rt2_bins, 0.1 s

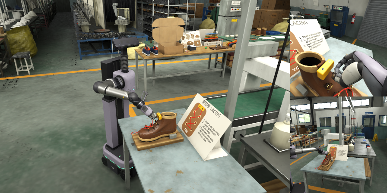R 627 -259 202, 26 60 -76, 91 -41 -1, 0, tips 15 33 90, 16 44 92, 5 37 57, -8 35 50. Base. Camera 1423 -1221 968, -61 66 -44, 74 68 -1

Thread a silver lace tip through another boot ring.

0 130 132 130 112 137 123 255 128 128 128 128 128 128 128 128 127 128 128 128 128 128 128
